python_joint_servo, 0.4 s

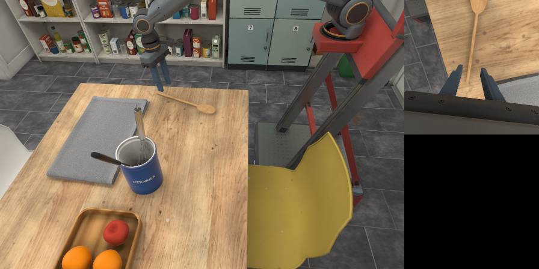R joints -13 58 62 6 66 -149, 757 184 74, -13 7 -99, 37 93 1, 46. Torso joints 606. Camera 452 1080 779, 11 -66 -74, -99 -12 -4
arm.servo_j([-0.220, 1.017, 1.087, 0.103, 1.157, -2.594])
arm.gripper.move(0.046)
torso.move(0.606)

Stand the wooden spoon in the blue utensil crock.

arm.servo_j([-0.224, 1.030, 1.102, 0.078, 1.125, -2.589])
